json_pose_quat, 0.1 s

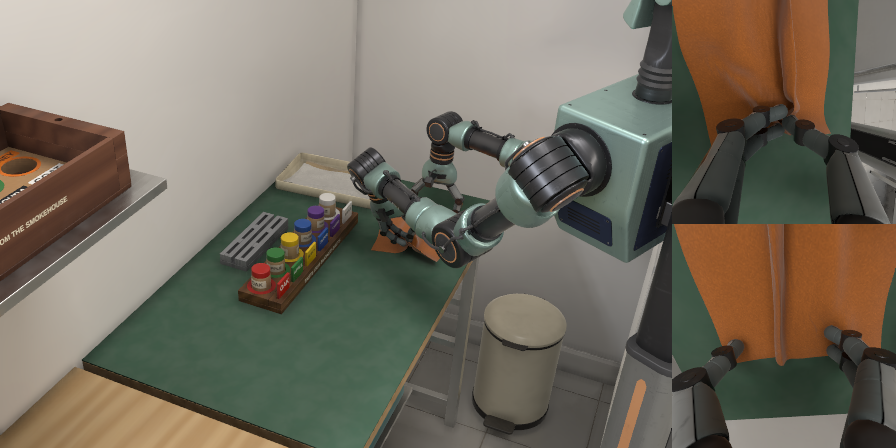R 623 -115 17, 0 4 -100, 91 42 1, 91, tips 0 -54 145, 12 52 147, -12 57 146. L 550 60 41, -16 -43 -89, -87 -36 33, 0, tips 0 7 142, 12 -4 145, -12 -6 144. Base. Camera -577 1224 1106, 65 -54 -54, -63 -77 2
{"right": {"position": [0.623, -0.115, 0.017], "rotation": [0.010, -0.537, -0.843, -0.015], "gripper": 0.091, "thumb": [0.000, -0.054, 0.145], "index": [0.012, 0.052, 0.147], "middle": [-0.012, 0.057, 0.146]}, "left": {"position": [0.550, 0.060, 0.041], "rotation": [0.231, 0.823, -0.517, 0.045], "gripper": 0.000, "thumb": [0.000, 0.007, 0.142], "index": [0.012, -0.004, 0.145], "middle": [-0.012, -0.006, 0.144]}, "base": [0.000, 0.000, 0.000]}

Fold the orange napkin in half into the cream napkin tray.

{"right": {"position": [0.624, -0.115, 0.016], "rotation": [0.006, -0.537, -0.843, -0.025], "gripper": 0.088, "thumb": [0.000, -0.053, 0.146], "middle": [-0.012, 0.053, 0.146]}, "left": {"position": [0.550, 0.059, 0.041], "thumb": [0.000, -0.008, 0.134], "index": [0.012, 0.010, 0.138], "middle": [-0.012, 0.005, 0.139]}}
